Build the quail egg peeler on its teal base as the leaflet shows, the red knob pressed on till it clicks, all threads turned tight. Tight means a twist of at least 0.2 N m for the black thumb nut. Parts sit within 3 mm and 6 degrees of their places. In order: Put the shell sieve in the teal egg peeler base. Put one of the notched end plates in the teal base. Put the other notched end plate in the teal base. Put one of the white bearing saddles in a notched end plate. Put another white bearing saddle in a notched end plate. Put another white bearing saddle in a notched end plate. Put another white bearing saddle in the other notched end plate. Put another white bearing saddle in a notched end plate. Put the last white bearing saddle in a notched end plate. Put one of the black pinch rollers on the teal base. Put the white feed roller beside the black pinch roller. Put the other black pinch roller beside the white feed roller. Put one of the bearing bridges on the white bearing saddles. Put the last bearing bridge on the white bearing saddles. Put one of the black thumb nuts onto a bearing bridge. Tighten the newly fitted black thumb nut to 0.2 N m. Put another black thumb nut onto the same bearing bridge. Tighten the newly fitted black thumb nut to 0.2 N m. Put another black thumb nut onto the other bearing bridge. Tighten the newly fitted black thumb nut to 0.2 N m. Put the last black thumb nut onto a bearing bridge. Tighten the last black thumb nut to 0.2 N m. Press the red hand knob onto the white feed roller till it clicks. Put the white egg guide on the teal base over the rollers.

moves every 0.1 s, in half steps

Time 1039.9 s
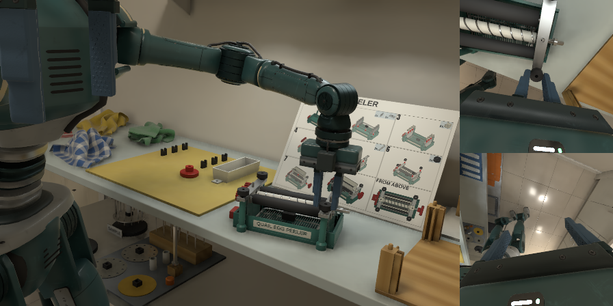C517 R472517340500600500485500401110e402476317 L553587464500600500585500448025e505523520

L504500501500610500500
L504500501500610500500e500494500
L504500501499610498500
L504500499499612498500
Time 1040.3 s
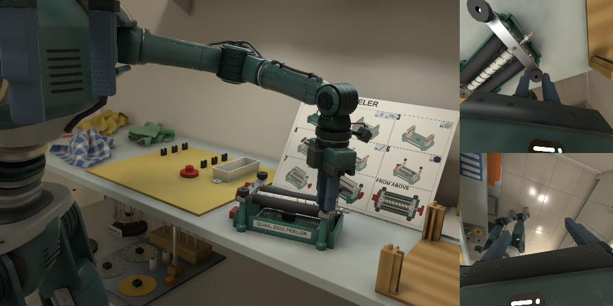C517 R472517340500600500485500401110e402476317 L553587464499600500519500402024e505523520

L504500499499610498500e502492499
L504500499499610498500
L504500499499610498500
L503500497500610500500
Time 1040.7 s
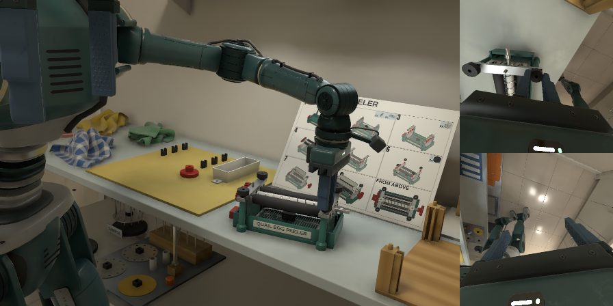C517 R472517340500600500485500401110e402476317 L553587465500600500441500419024e505522520

L503500497500612500500e503494495
L503500497499612498500
L503500497499610498500
L503500497499610498500
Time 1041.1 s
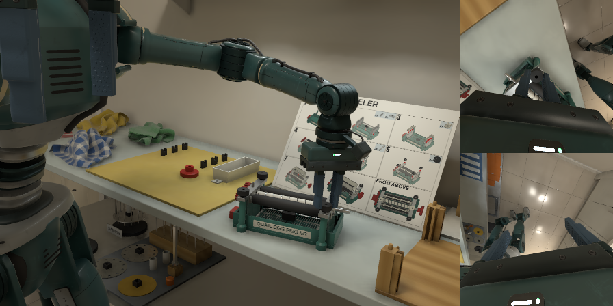C517 R472517340500600500485500401110e402476317 L553587465499600500401500489024e505521520

L503500497499612498500e500496500
L503500497500610500500
L501500497500612500500
L501498497500612500500e499494503
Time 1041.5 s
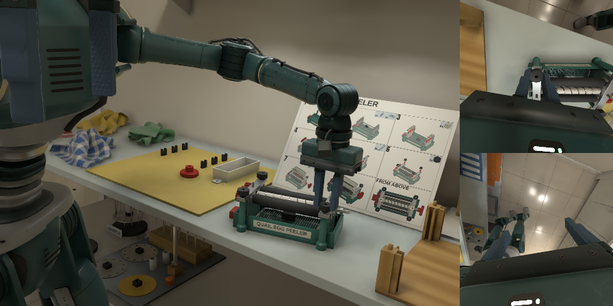C517 R472517340500600500485500401110e402476317 L553587465500600501425499566024e505521520

L501498497500610500500
L501498497500610500500
L501498497500610500500
L501498497500612500500e500496500
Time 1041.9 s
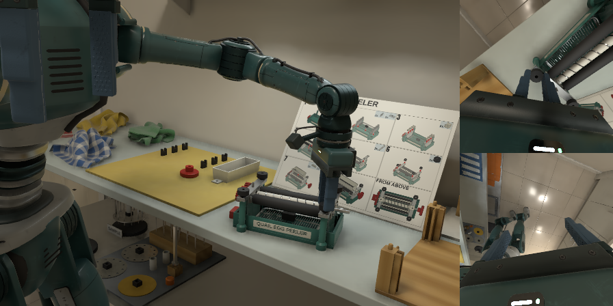C517 R473517340500600500485500401110e402476317 L553587464500600500497500600024e505521520

L501498497500610500500
L501498497500604500500
L501498497500564500500e500494500
L502498499500524500500
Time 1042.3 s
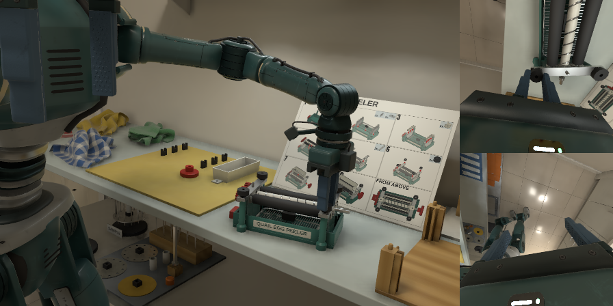C517 R473517340500600500485500401110e402476317 L553588464500600501562500579024e505520520

hold
hold
L502498499497452499511
L502498499497406499500
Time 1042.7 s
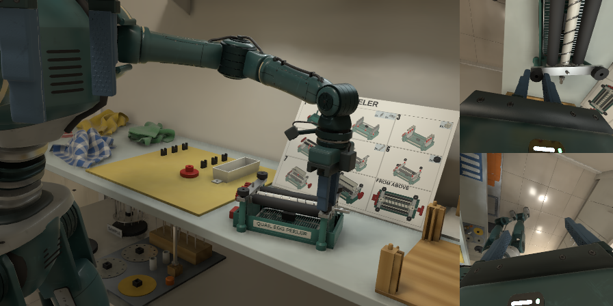C517 R472517340500600500485500401110e402476317 L554587464500600500552500585030e505520520

L498502501500390500500e500500500
L498502501501390502500
L500500500500390500500
L500500500500388500500e500500500
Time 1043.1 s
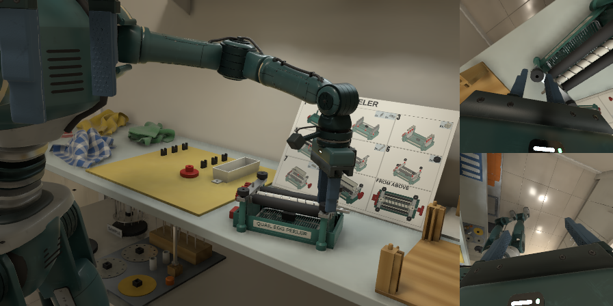C517 R473517340500600500485500401110e402476317 L554587464500600500473500596035e505521520

L500500500500388500500
L500500500500390500500
L500500500500390500500
L500500500500390500500e501498497
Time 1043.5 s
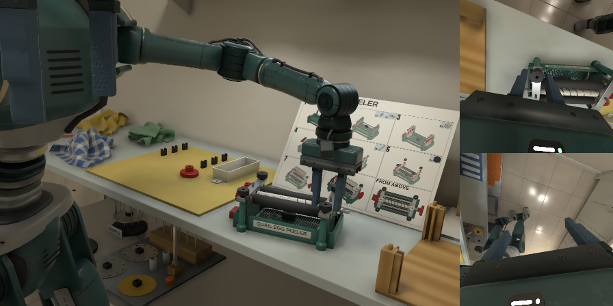C517 R473517340500600500485500401110e402476317 L554587464500600500411500545035e505521520

L500500500498390501500
L500500500498388501500
L501500502500390500500
L500500500500390500500e500498500
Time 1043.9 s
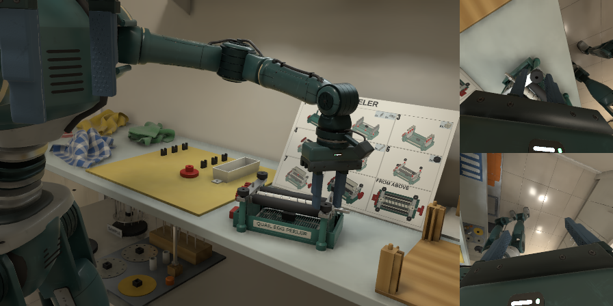C517 R473517340500600500485500401110e402476317 L554587464500600500407500465035e505522520

L500500500500390500500
L500500500500390500500
L500500500500388500500
L500500500500388500500e500500500
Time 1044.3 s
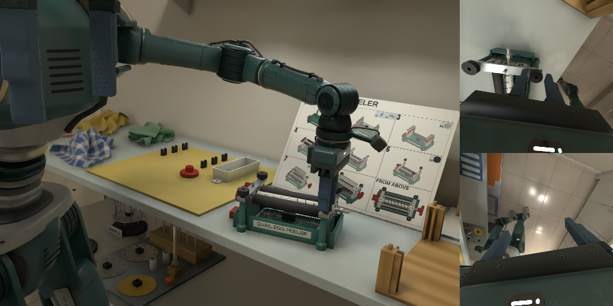C517 R473517340500600500485500401110e402476317 L554587464500600500463500407035e505523520

L500500500498390501500
L500500500498390501500
L500500500500388500500e498504501
L500500500500390500500
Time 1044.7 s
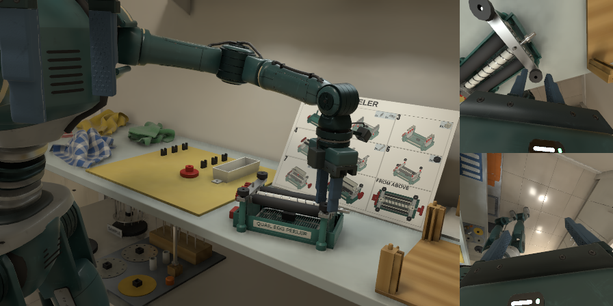C517 R473517340500600500485500401110e402476317 L554587464500600500543500410035e505523520

L500500500500390500500e500500500
L500500500500390500500
L500500500500390500500
L500500500500390500500e497502503
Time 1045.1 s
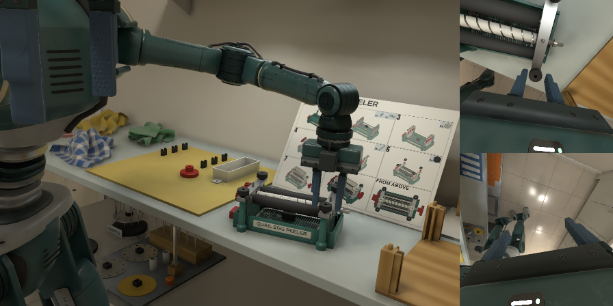C517 R473517340500600500485500401110e402476317 L554587464500600500592500461035e505524520

L500500500500388500500
L500500500500396500500
L500502500500434500500
L500502500
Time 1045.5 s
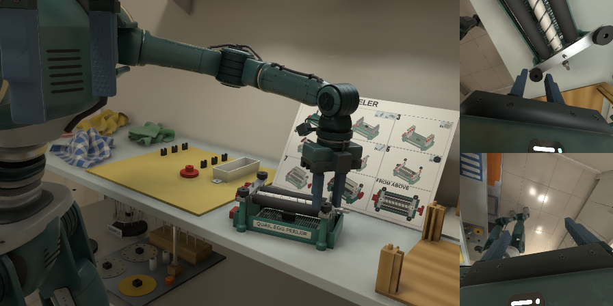C517 R473517340500600500485500401110e402476317 L554587464499600500593500536035e504525520

hold
L500500500500500500500
hold
hold
L500500500500546500465e501492502
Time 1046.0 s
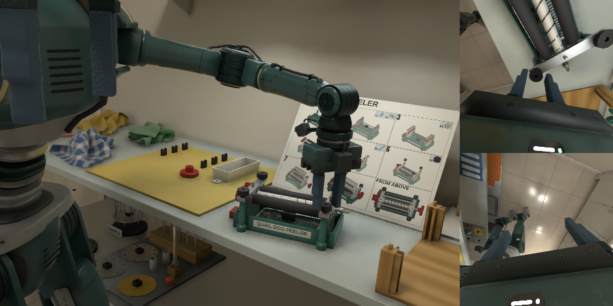C517 R473517340500600500485500401110e402476317 L554587464500600500593500536035e504525520

L500500500500592500500
L500500500500608500500
L503500501499610498500e501492502
L503500501499610498500
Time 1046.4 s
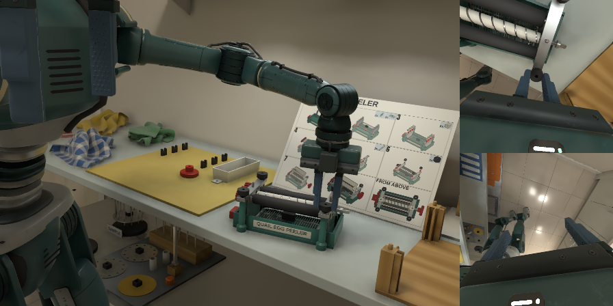C517 R472517340500600500485500401110e402476317 L553588464500600500590500457024e505524520

L503500501499610498500
L504500501499610498500
L504500501499610498500e502494499
L504500501499610498500
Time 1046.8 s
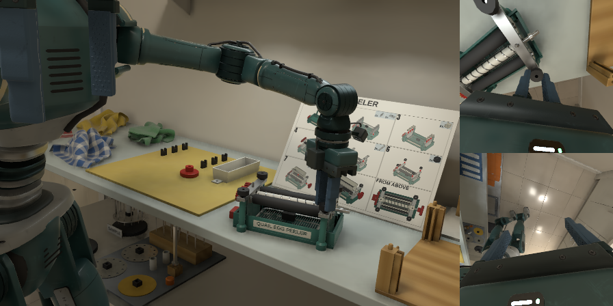C517 R472517340500600500485500401110e402476317 L553588464499600500530500405024e505523520

L506500500499610498500
L506500498499610498500
L506500498499610498500e503492497
L506500498499612498500
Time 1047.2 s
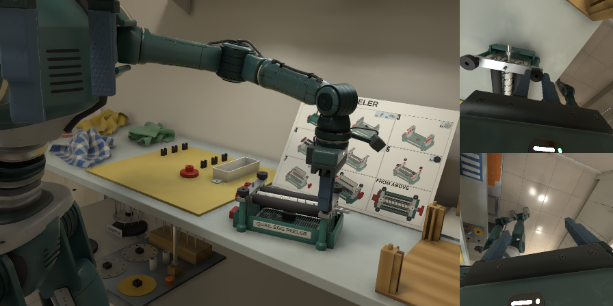C517 R472517340500600500485500401110e402476317 L553588465499600500450500414024e505522520

L505500496499610498500
L505500496499610498500
L505500496499610498500e500494500
L505500494499610498500
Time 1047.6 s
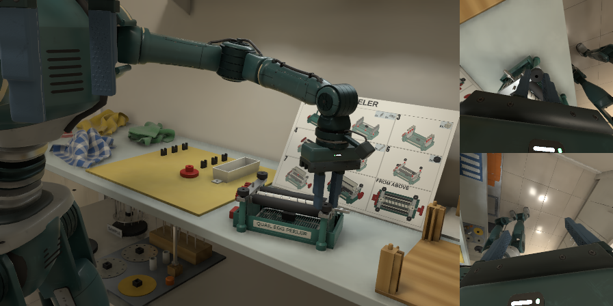C517 R472517340500600500485500401110e402476317 L553588465499600500403500478024e505522520

L503498495499612498500
L503498495499612498500
L503498495500610500500e503494495
L503498495500612500500
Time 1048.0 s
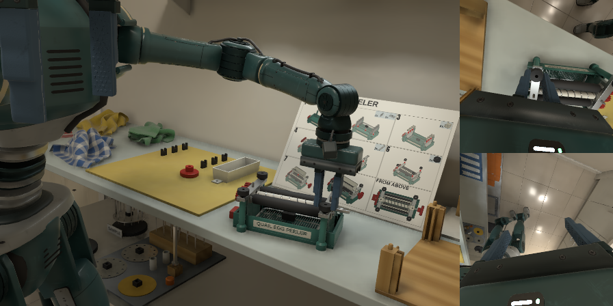C517 R472517340500600500485500401110e402476317 L554588465500600501418499557024e505521520

L501498496500612500500
L501498496500610500500e501496497
L501498496500610500500
L499498496500610500500
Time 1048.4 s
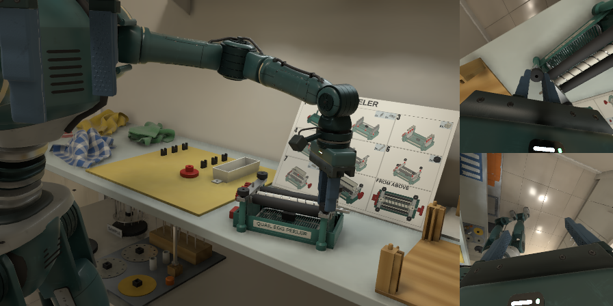C517 R473517340500600500485500401110e402476317 L554588465500600500487500599024e505520520

L499498498500610500500e500498500
L499498498500610500500
L499498498500602500500
L499498498500566500500
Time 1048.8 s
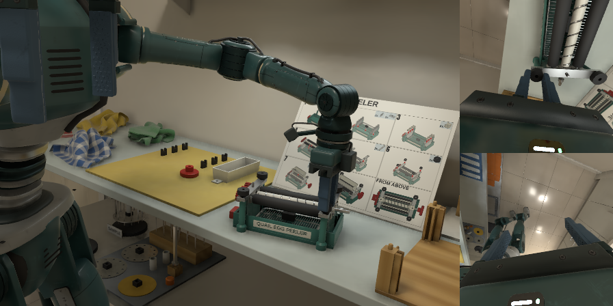C517 R473517340500600500485500401110e402476317 L554588464500600500559500581024e505521520

hold
L500498500500504500500
hold
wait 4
L500496500
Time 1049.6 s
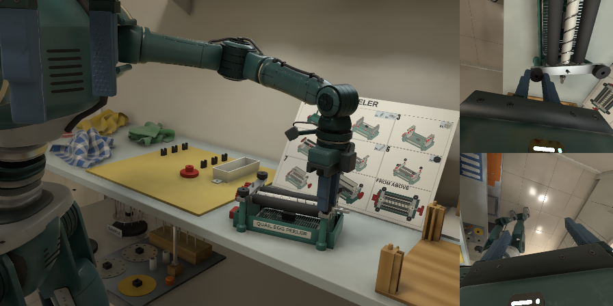C517 R473517340500600500485500401110e402476317 L554588464500600500562500578024e505521520

Le502488499
hold
hold
hold
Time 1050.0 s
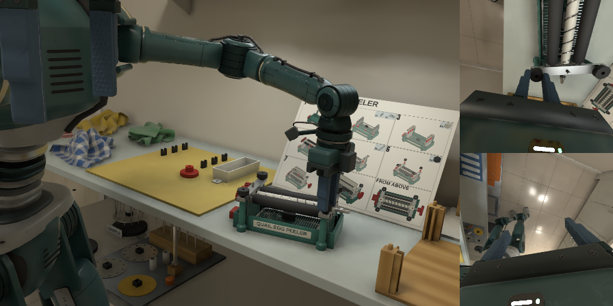C517 R473517340500600500485500401110e402476317 L554588464500600500562500578024e505519520

L500496500500456500511
L500496500500412500500
L498498501500396500500
L498502501500396500500
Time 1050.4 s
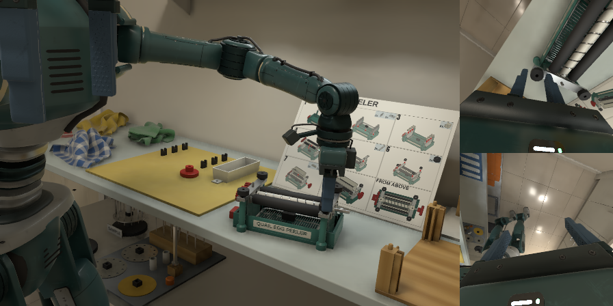C517 R472517340500600500485500401110e402476317 L554587464500600500506500600035e505520520

L500502500500396500500e501498497
L500502500498396501500
L500500500498394501500
L498500501500396500500
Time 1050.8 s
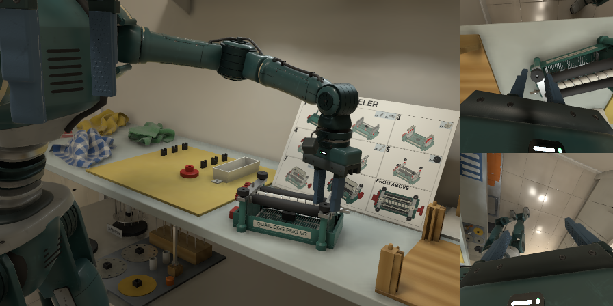C517 R473517340500600500485500401110e402476317 L554587464500600500434500575035e505521520

L500500500500396500500e500498500
L500500500500396500500
L500500500500394500500
L500500500500396500500
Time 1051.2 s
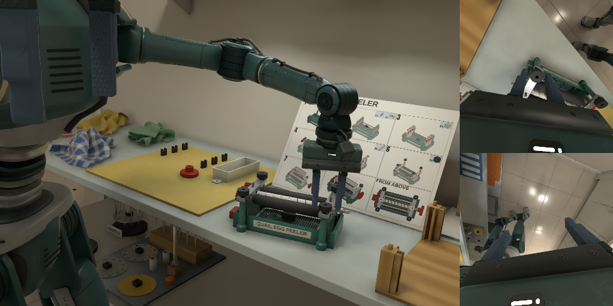C517 R473517340500600500485500401110e402476317 L554587464500600500400500506035e505521520

L500500500498396501500e502496499
L500500500498396501500
L500500500500396500500
L500500500500396500500
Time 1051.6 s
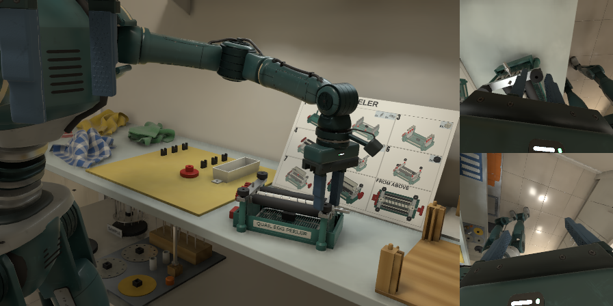C517 R472517340500600500485500401110e402476317 L554587464500600500424500434035e505521520

L500500500500394500500
L500500500498396501500e499500503
L500500500498396501500
L500500500500396500500
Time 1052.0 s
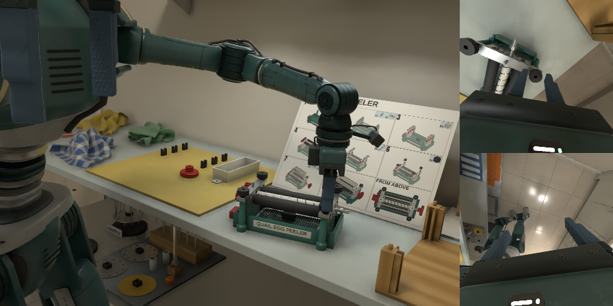C517 R473517340500600500485500401110e402476317 L554587464500600500493500400035e505522520

L500502500501396502500
L500500500500396500500e501500497
L500500500500396500500
L500498500500394500500
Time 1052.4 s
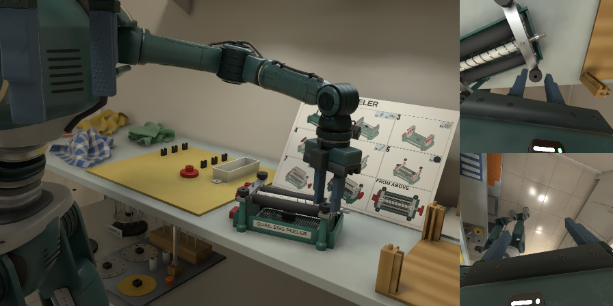C517 R473517340500600500485500401110e402476317 L554587464500600500566501425035e505523520

L500500500498394501500e499502503
L500500500499396498500
L500500500500396500500
L500500500500404500500
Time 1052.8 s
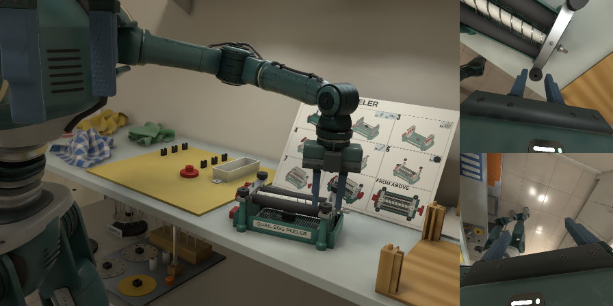C517 R472517340500600500485500401110e402476317 L554587464500600500600500492035e505524520

L500502500500440500500e500500500
L500502500500478500500
hold
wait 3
L500502500
